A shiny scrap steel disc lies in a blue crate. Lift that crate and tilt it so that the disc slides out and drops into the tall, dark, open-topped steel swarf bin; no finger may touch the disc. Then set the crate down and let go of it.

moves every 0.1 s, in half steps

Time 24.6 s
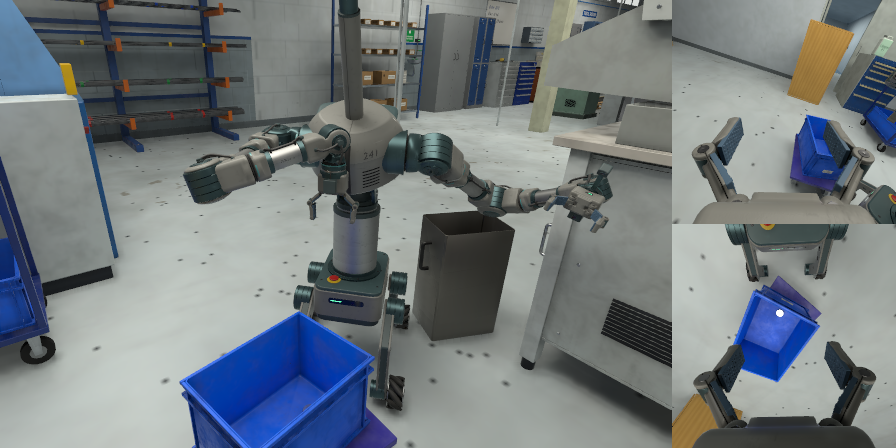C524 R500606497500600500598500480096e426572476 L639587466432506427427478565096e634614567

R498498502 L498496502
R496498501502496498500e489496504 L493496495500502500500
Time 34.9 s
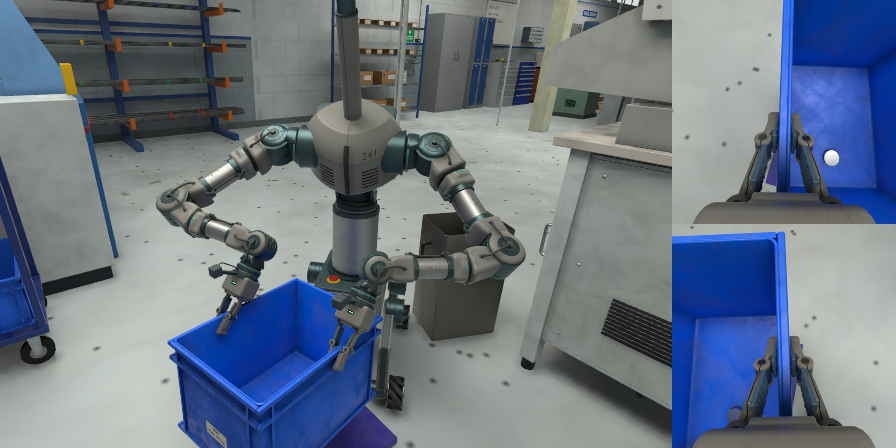C524 R434653445460575448421501561011e389603517 L503652417461576448421502562012e602611466

R515388434490484502500 L524384467489486504500e508460478
R514394430488484502500 L524388467488484502500e504462479
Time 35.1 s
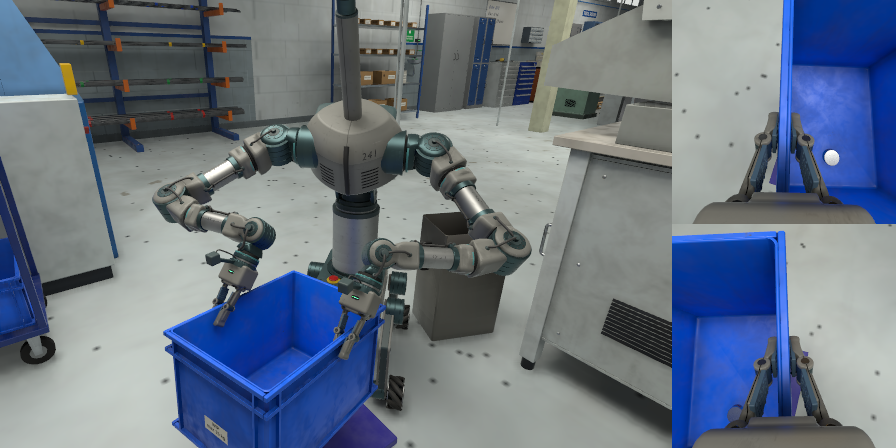C524 R435641438463574443418502557011e389598513 L506640413463574443418503557012e604607464

R516396429488484500500 L523390465488484502500e500462482
R516398429488484500500 L525392464488484502500e500462482
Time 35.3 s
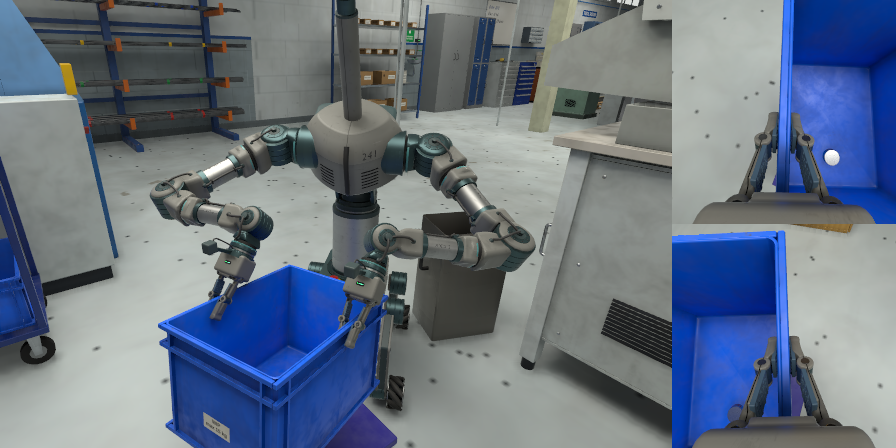C524 R437631430466571439414503552011e390594509 L509630410466571439415504552012e604603462

R518396427488482500500 L525392464489484504500e498462482
R518400425488484500500 L525394462489484504500e496462482
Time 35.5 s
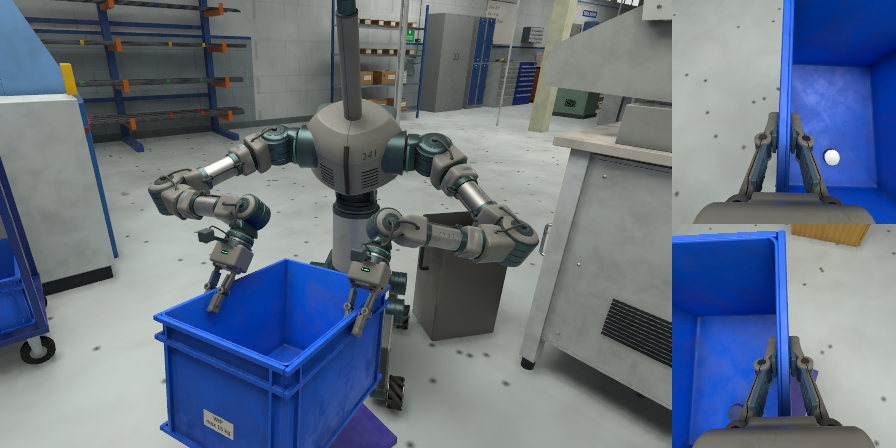C524 R438621421470569434411505546011e391590505 L511620406470569435412505547012e604599460

R518398425488484502500 L523394463486484503500
R520398429488486502500 L523394463486486503500
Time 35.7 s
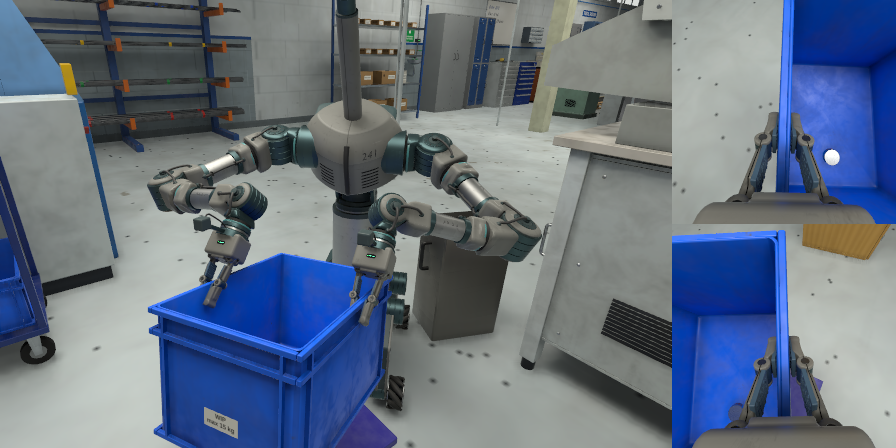C524 R440611412473567430409506541011e393585501 L514610401473567430409506541012e604594458

R521398431488486502500 L523396463489486504500
R521396433490486500500 L523394461491488504500
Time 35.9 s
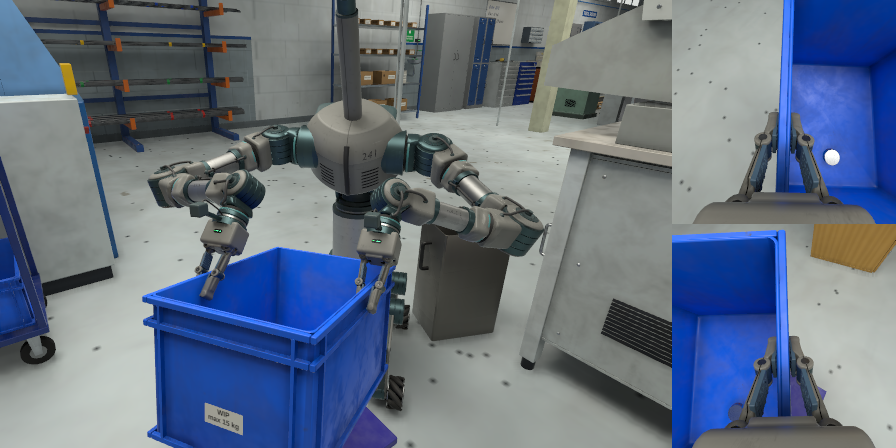C524 R442604406475565428407506537011e396581497 L516602398475565428408507538012e603589456

R520396437490488502500 L521394461491488504500
R518402445492492502500 L520400465490492502500
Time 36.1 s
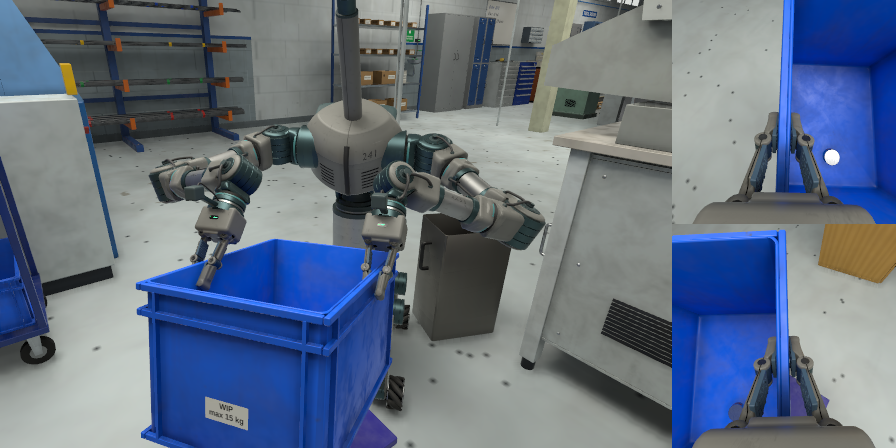C524 R444591397479563425405507532011e400576492 L519589392479563425406507533012e602584454

R516412458492494502500 L516412470493494504500
R511434473 L510434480
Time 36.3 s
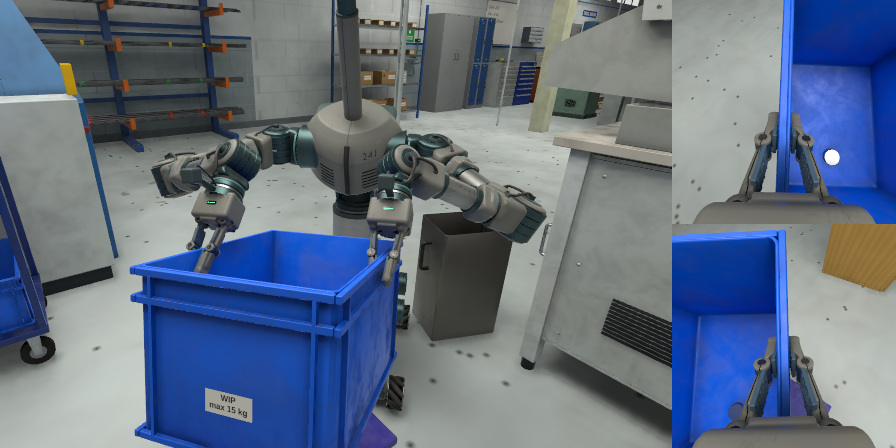C524 R446582391481561424405507530011e403572489 L520581388480561424405507531012e600580453

R508456488 L506456489
R504478497 L502474498
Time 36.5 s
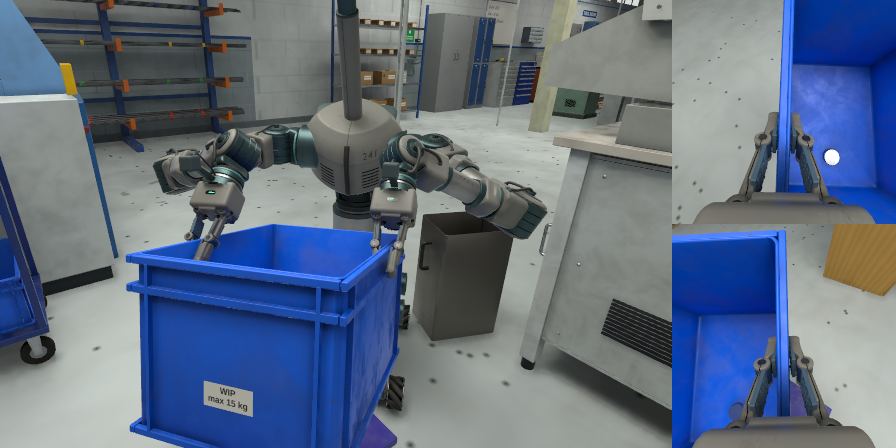C524 R446578389481561423405507529011e405569487 L521577387480561423405507530012e600578453

hold
L499490504
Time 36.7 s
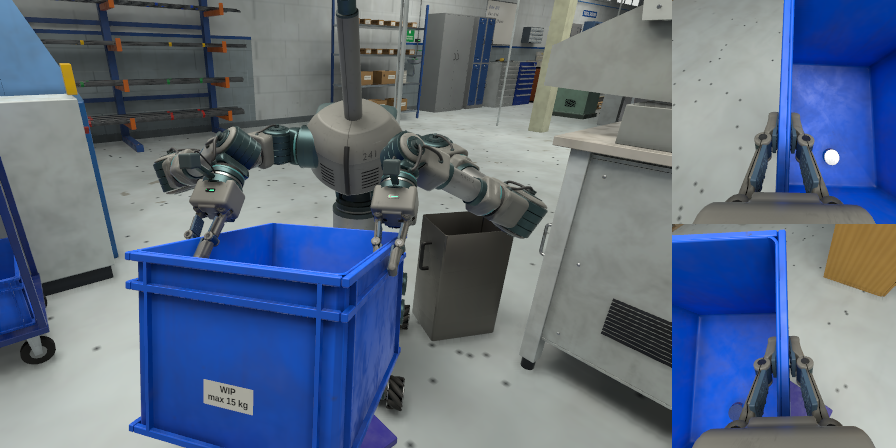C524 R447577389481560423405507529011e405569487 L521576386480560423405508530012e600577452

L499492504498498502500
hold
R501492506
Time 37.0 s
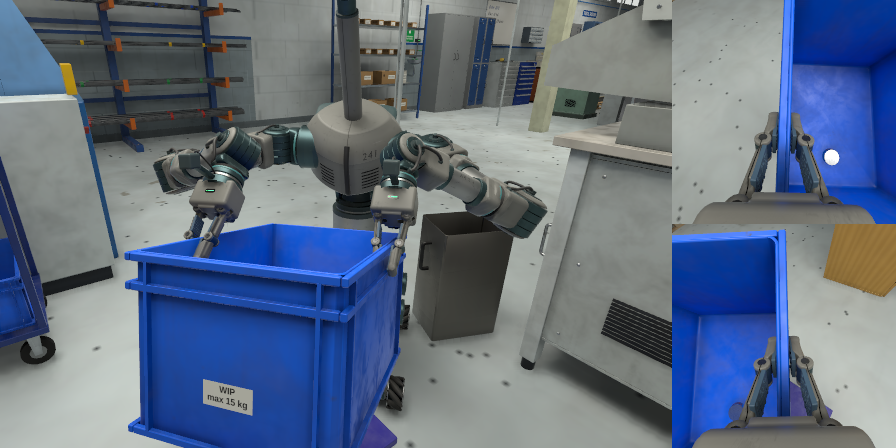C524 R447577389481560423405507529011e405569487 L521576386480560423405507530012e600578452

hold
B498499503
B495496509
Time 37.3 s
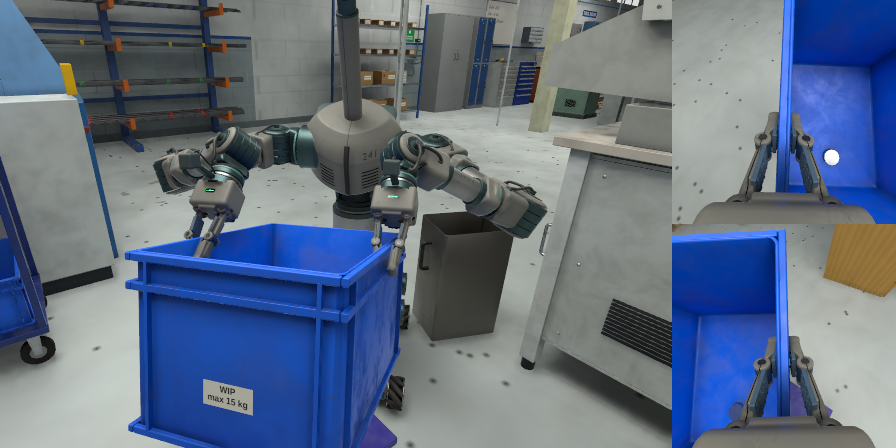C524 R447577389481560423405507529011e405569487 L522576386480560423405507530012e600578453

B492493516
B489491522
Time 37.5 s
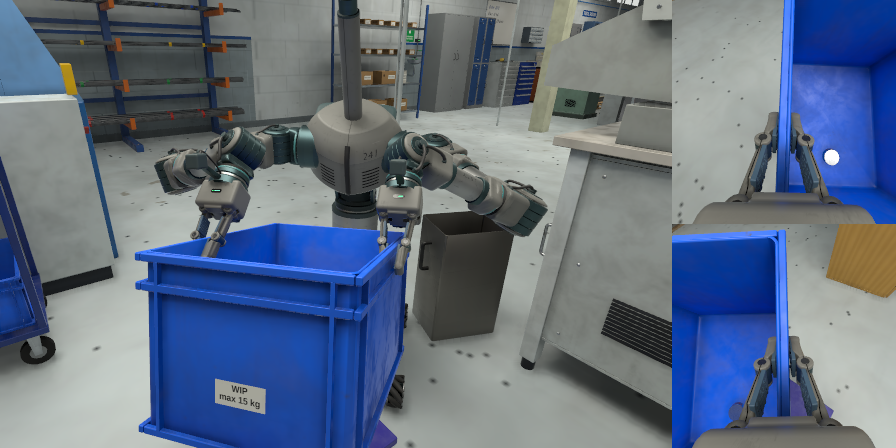C524 R450577389483560422404507527011e406569486 L525576388482560422404507528012e602578457

B486488528
B483485534
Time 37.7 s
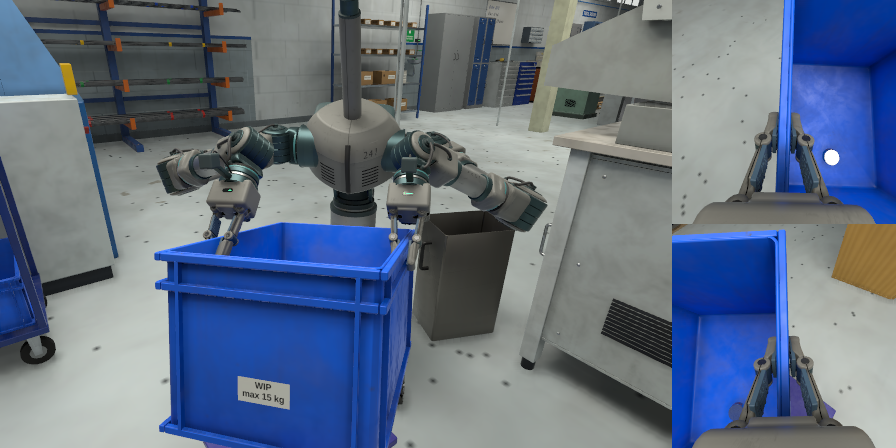C524 R456577390486560422403507523011e408569485 L531576392485560422403507524012e605578464

B480482540
B477480546
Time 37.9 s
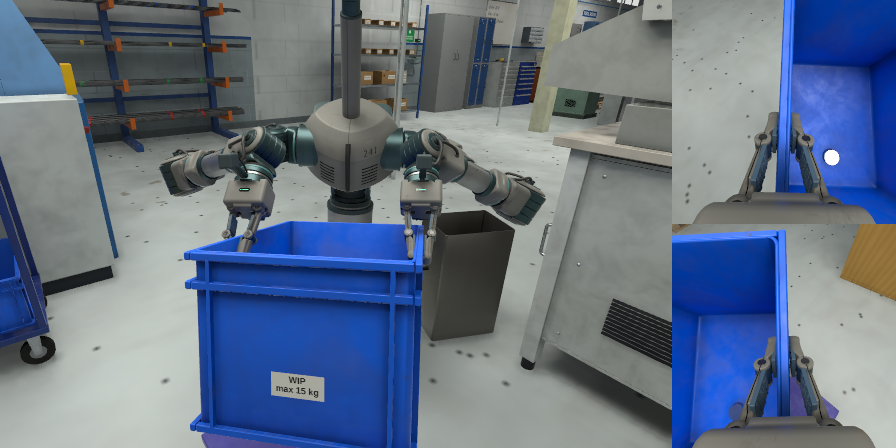C524 R464577391491560421402507517011e411569484 L539576398490560421402507518012e608578474

B475478551
B472475557
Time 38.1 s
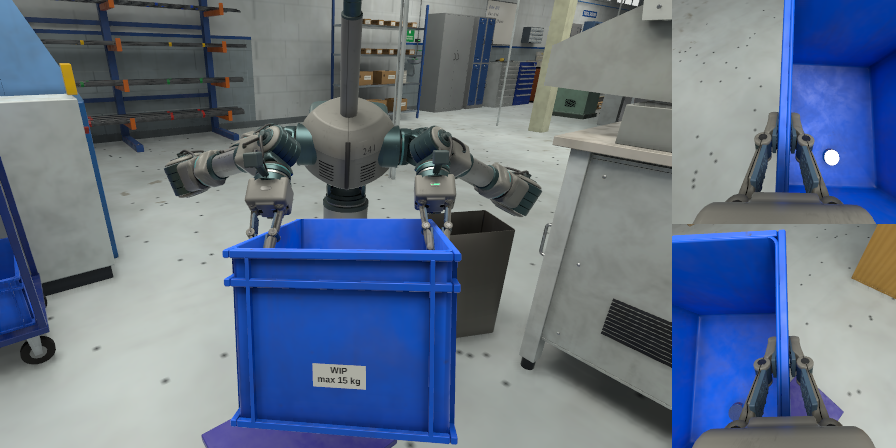C524 R472577393495560420401507511011e414569482 L546576404495560420401507512012e612578487

B470473561
B468471566
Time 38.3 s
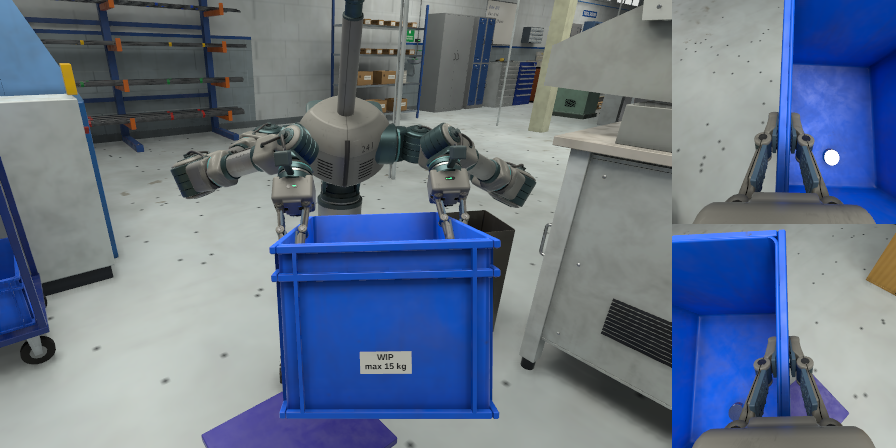C524 R487577398504560420400507500011e419569480 L560576417504560420400507501012e615578504

B467469570
B465467573
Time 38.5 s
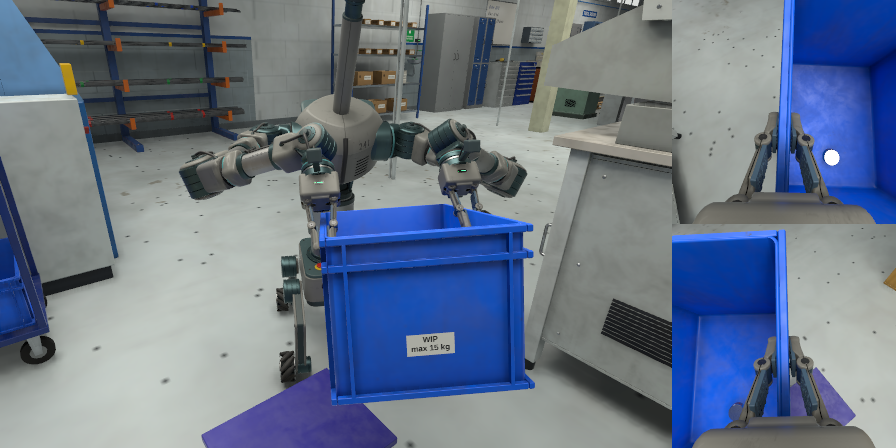C524 R501577404512560421401507490011e424569479 L571576431512560421401507490012e617578522

B463466576
B462465579
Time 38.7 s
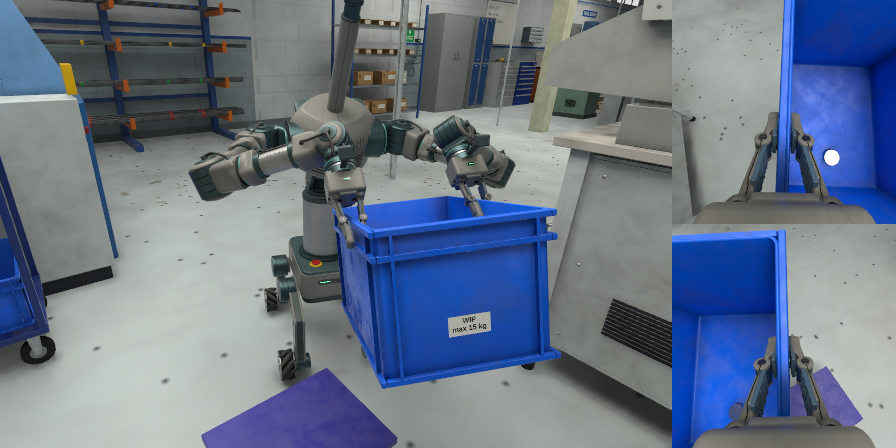C524 R515577412521560423403507479011e430569478 L581576447521560423402507479012e616578543

B461463582
B461462583
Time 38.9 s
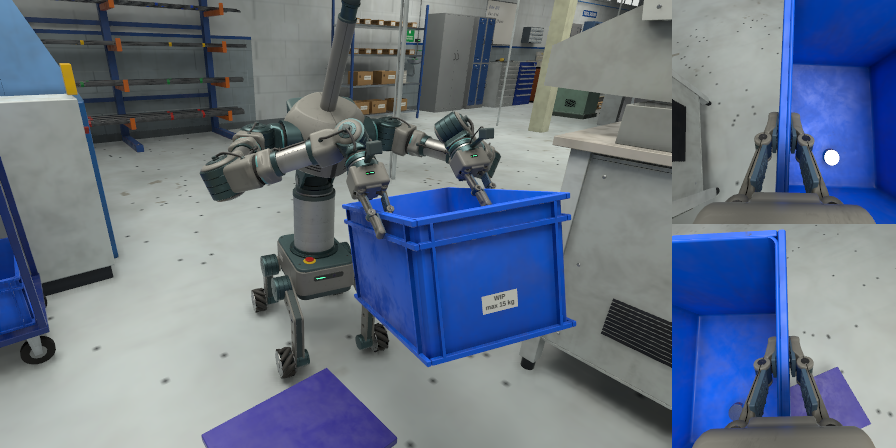C524 R529577423531560426406507467011e436569477 L590576466530560426406507467012e613577565

B460462584
B460462585
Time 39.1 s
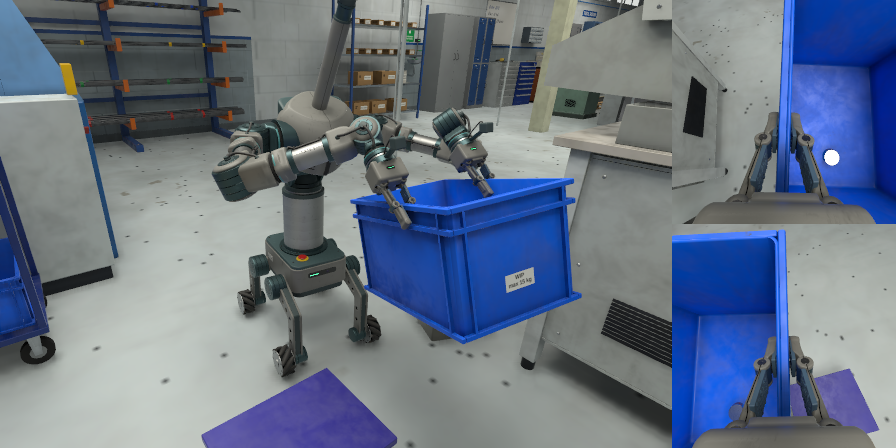C524 R542577436540560431411507455011e443569478 L597576486540560431411507455012e607577588

B460462585
B459462585
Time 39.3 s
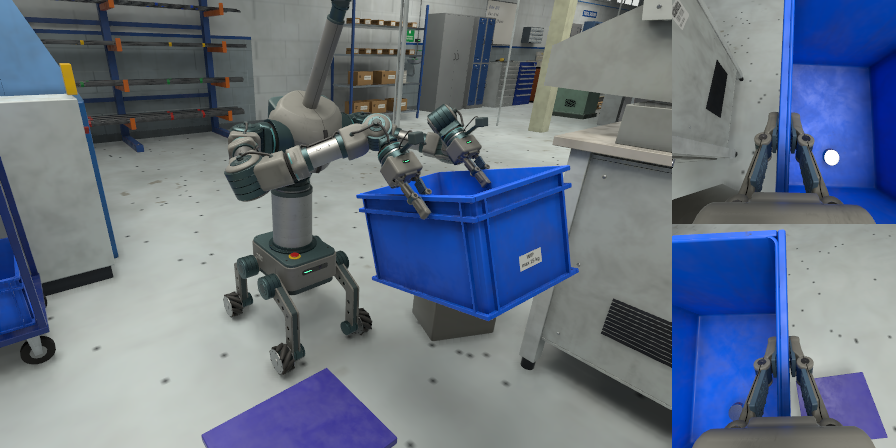C524 R553577450548560437418507444011e450569479 L602576507548560436417507444012e599577609

B460462583
B461463582
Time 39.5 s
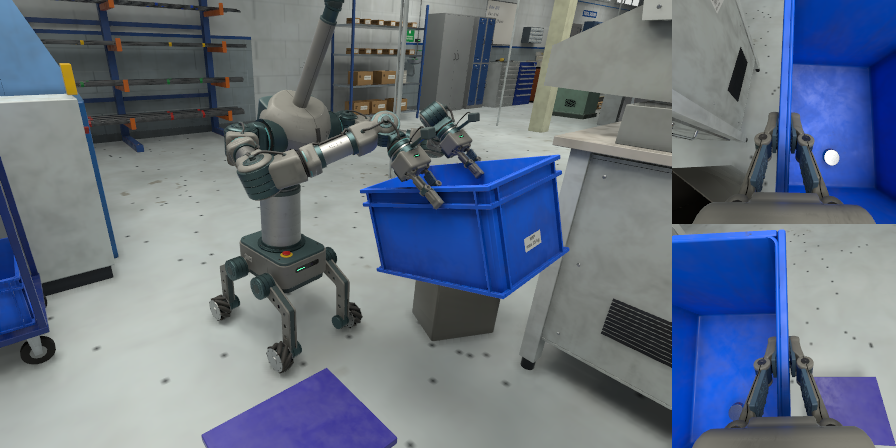C524 R562577466556560443425507434011e456569481 L603576528556560443425507434012e587578629

L494490500 B462463581
B462465578
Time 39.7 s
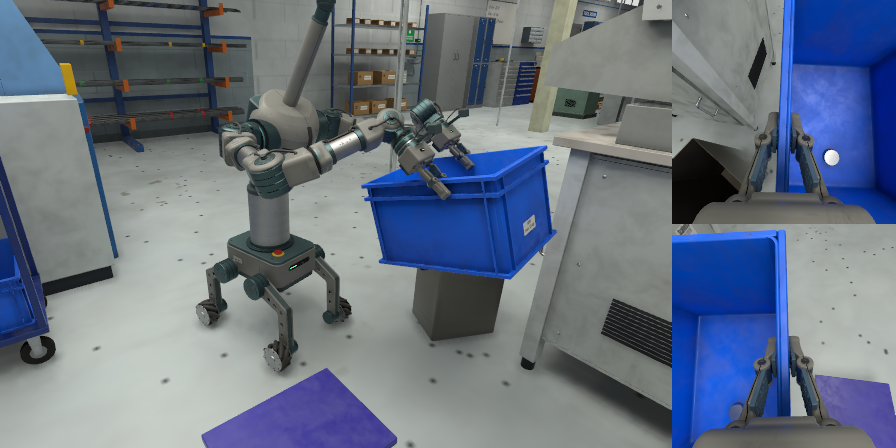C524 R569577482563560451434507425011e462569484 L602576549563560451434507425012e573578647

B464466575
B466468572
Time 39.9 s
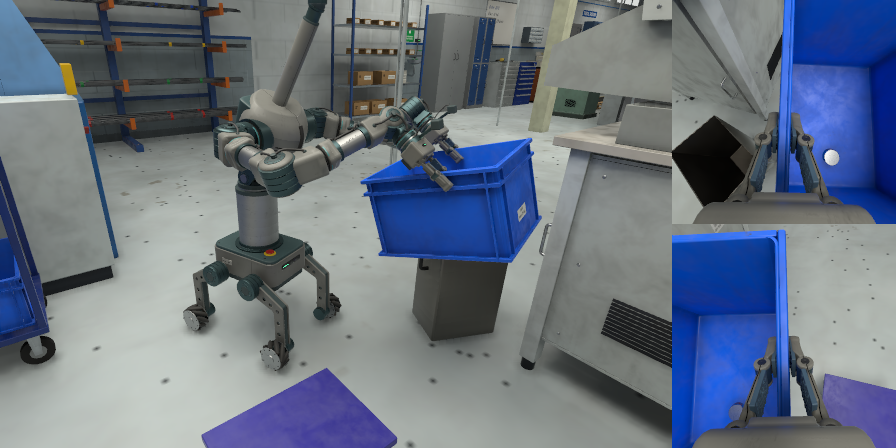C524 R573577497568560458443507418011e467569487 L598576568568560458443508418012e559578662

B467469569
B468472564
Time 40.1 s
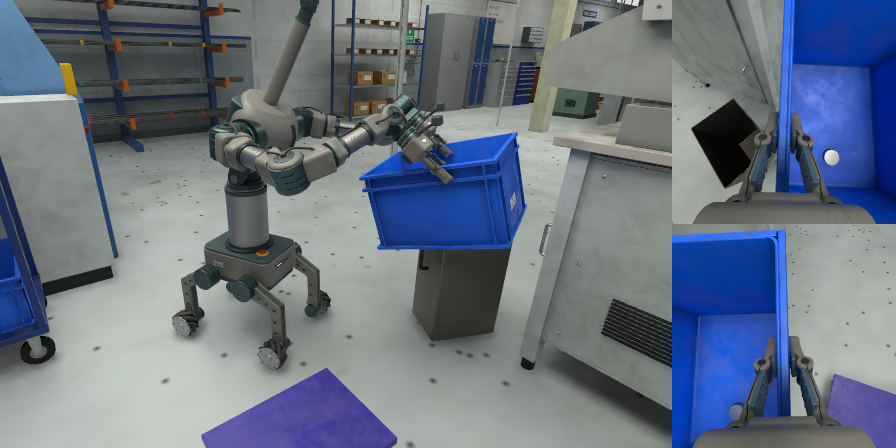C524 R576577512572561466452507412011e471569491 L593576585572560465452508413012e544578675

B471474560
B473476555
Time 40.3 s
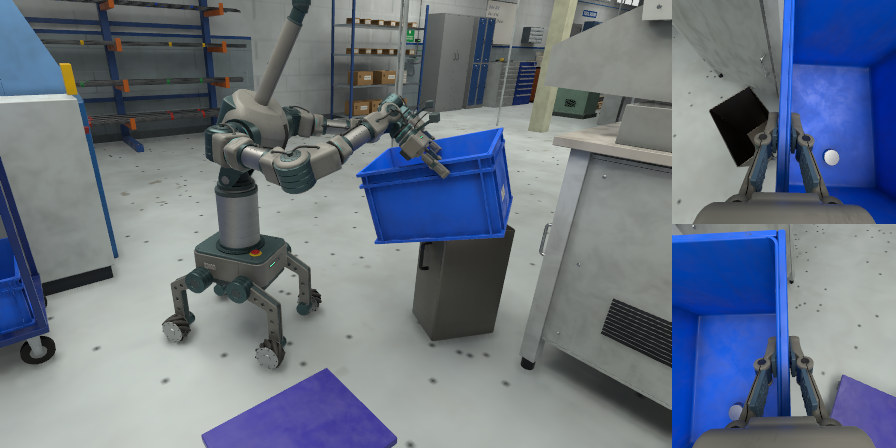C524 R577577525575560472460507408011e475569494 L587576599575560472460508409012e530578684

B476478550
B478480545
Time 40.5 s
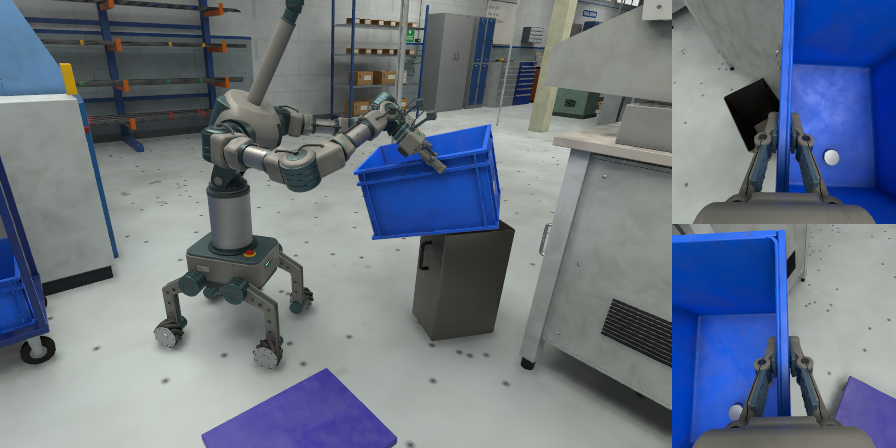C524 R577577536577561478468507406011e477569498 L582576611577560478467507406012e518578691

B481483539
B484486532
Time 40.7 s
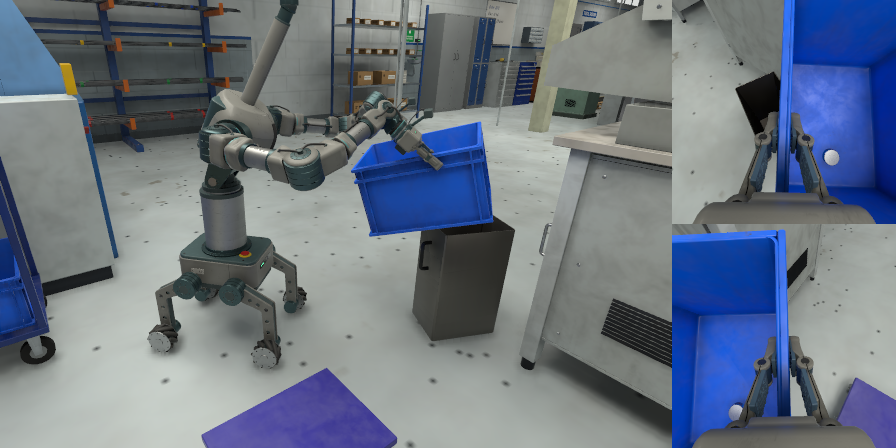C524 R576577545578560483473507404011e479569500 L576576619578560483473508404012e508578696

B487489526
B490491520
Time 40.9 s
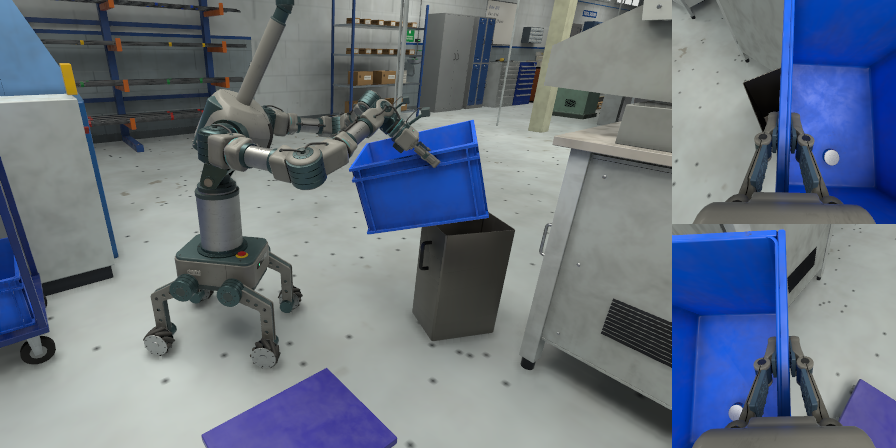C524 R576577550578560486477507403011e481569502 L573576625579560486477508403012e501578698

B493494514
B496497508
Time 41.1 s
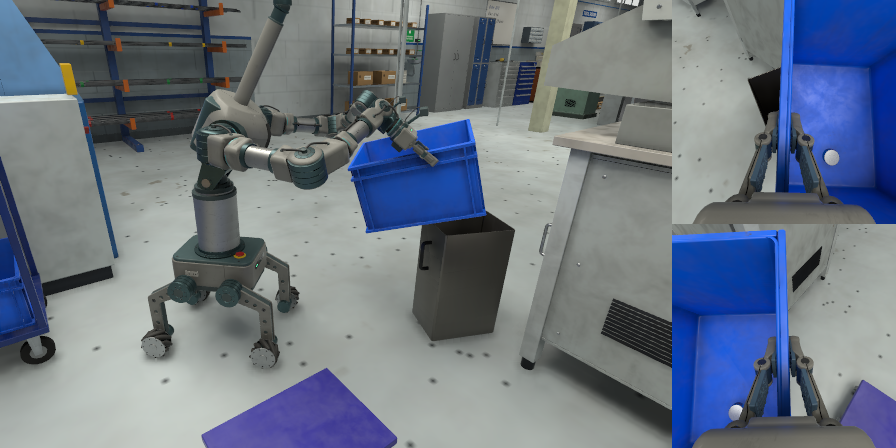C524 R575577553579560488480507402011e481569503 L570576628579560488479508402012e497578700

B501499504
B509499506
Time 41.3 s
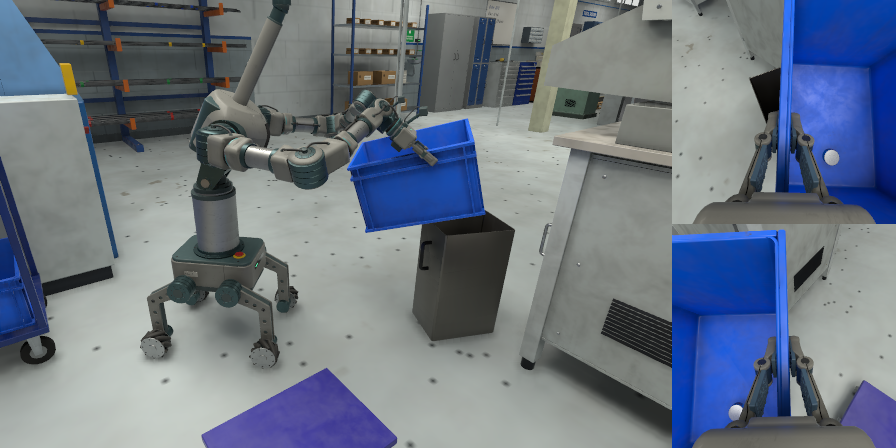C524 R575577554579560489480507402011e482569503 L570576629579560488480508402012e496578700

B519497512
B529496519
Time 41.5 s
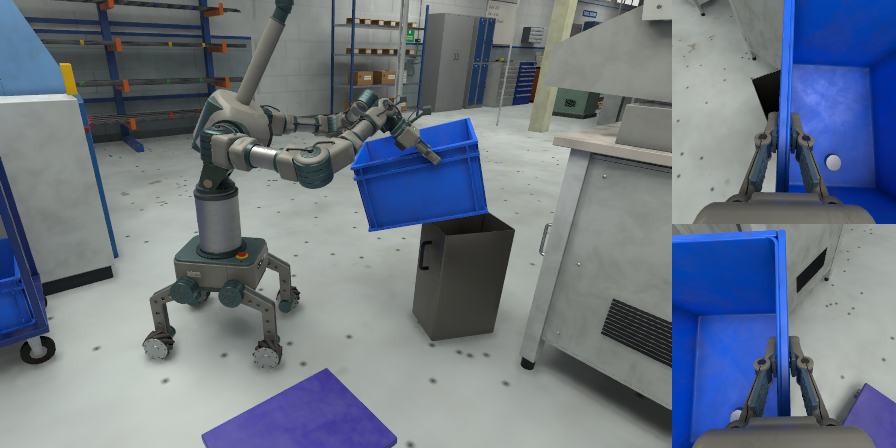C524 R578577556579560489481507402011e487569504 L572576630579560489481508402012e498578701

B538495525
B546494530
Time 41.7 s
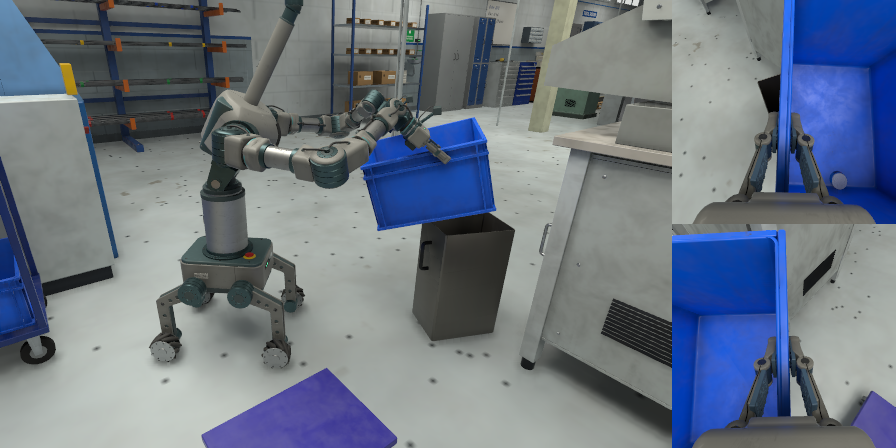C524 R586577561579560492485507401011e499569506 L578576635579560492484508402012e503578704

B553493535
B559493540
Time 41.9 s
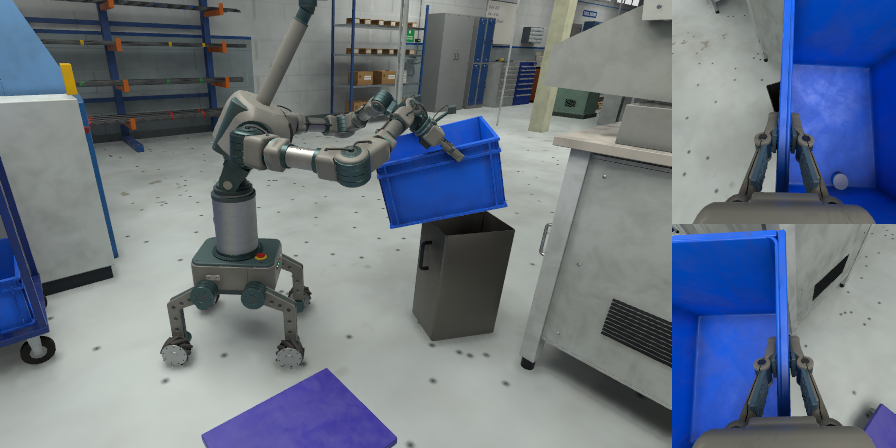C524 R599577568580560496489507401011e515569509 L587576642580560496489508401012e509578707

B563492543
B566492545
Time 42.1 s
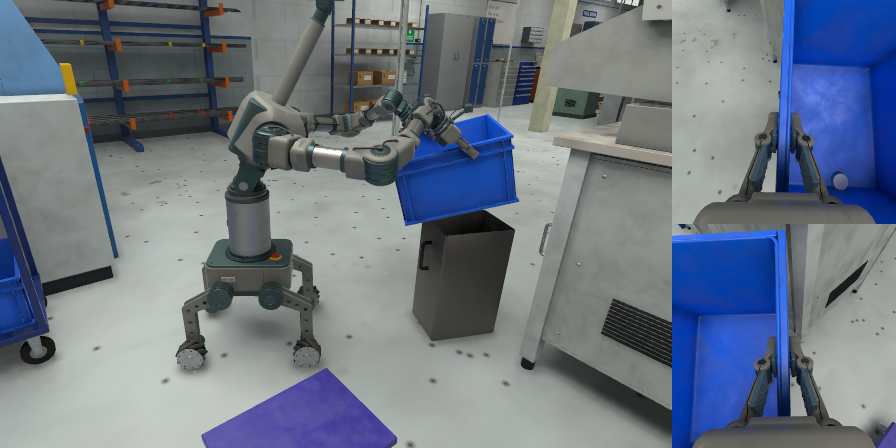C524 R618577581580560502497507400011e534569515 L600576654580560502497508400012e515578712

B568492546
B569493546
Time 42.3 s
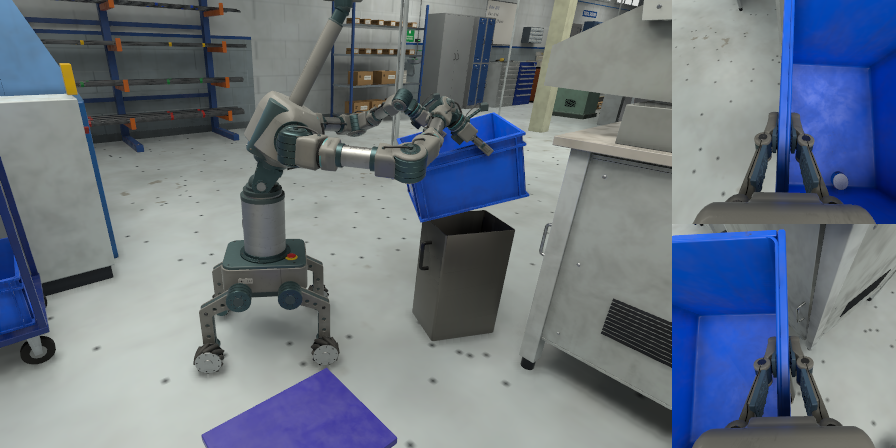C524 R634577594579560508504507400011e555569522 L611576665580560508504508400012e522578717

B567493546
B563493543
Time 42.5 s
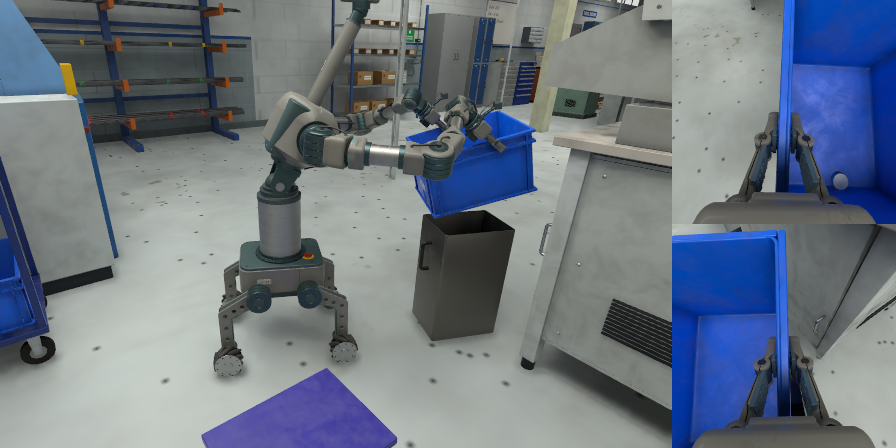C524 R649577608579560513511507401011e575569531 L621576678579560513511508401012e529578723

L494488501498500500500 B559492540
L494488499 B553493536
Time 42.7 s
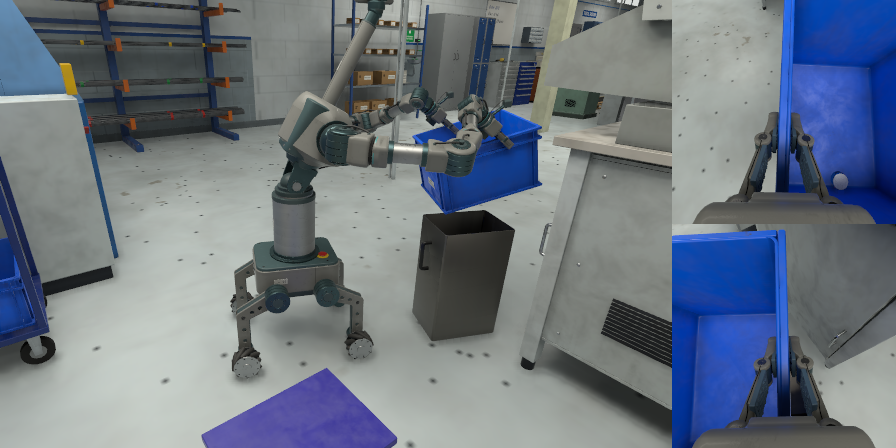C524 R661577622578561518517507402011e592569540 L629576689578560518517508402012e534578729

B547494532
B539495527
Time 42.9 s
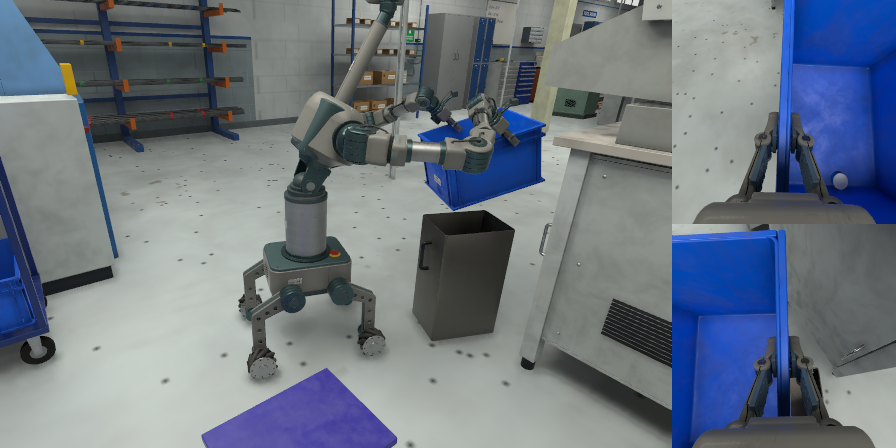C524 R671577633577561522522507403011e606569548 L635576699577560522521508403012e538577734

B530496521
B520497514
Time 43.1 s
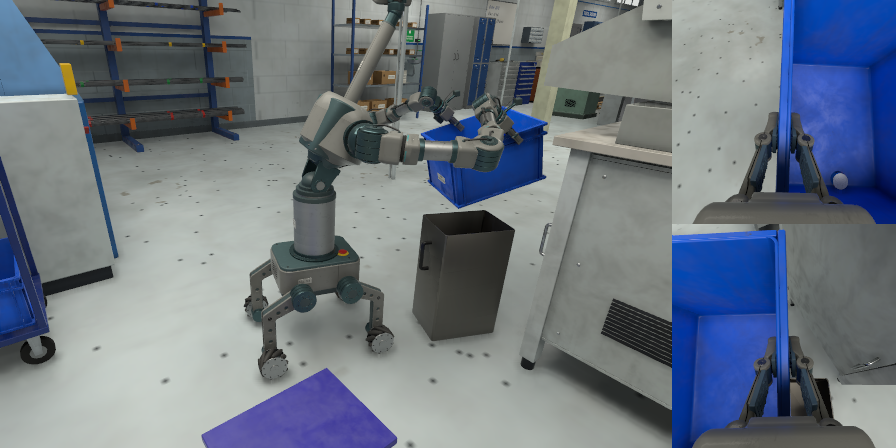C524 R675577639576561524525507403011e614569554 L638576704576561524524508403012e541578737

B510498507
hold
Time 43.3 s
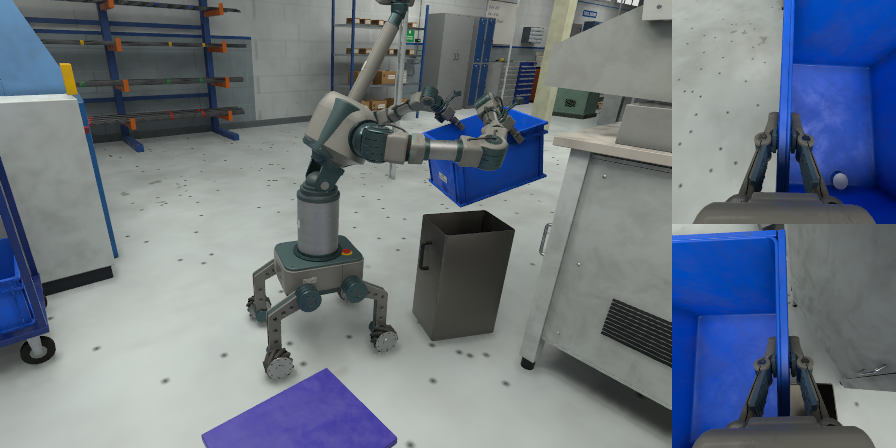C524 R678577644575560525526507404011e618569556 L640576708576560525526507404012e542577738

hold
hold
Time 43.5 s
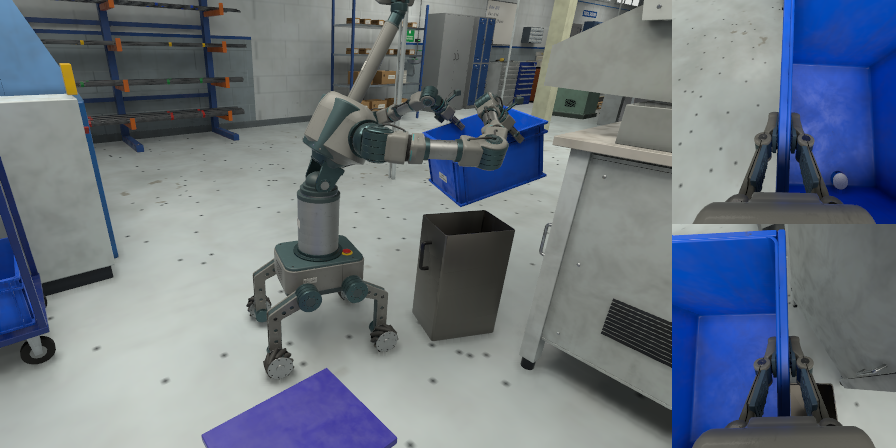C524 R678577644576560525527507404011e618569556 L640576708576560525526507404012e542577738

hold
hold
